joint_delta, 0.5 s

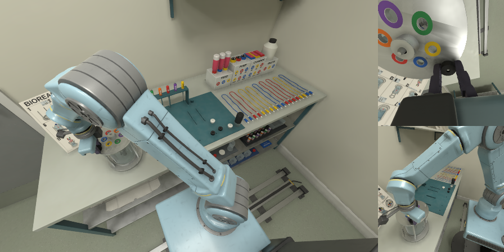R joints -46 33 -9 97 -9 59 119, 463 339 188, 0 0 -100, -98 17 0, 24. Torso joints 528. Base. Camera 8 150 710, 56 -28 -78, -45 -90 0

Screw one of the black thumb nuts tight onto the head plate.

R486499481504514499558511 B500500500
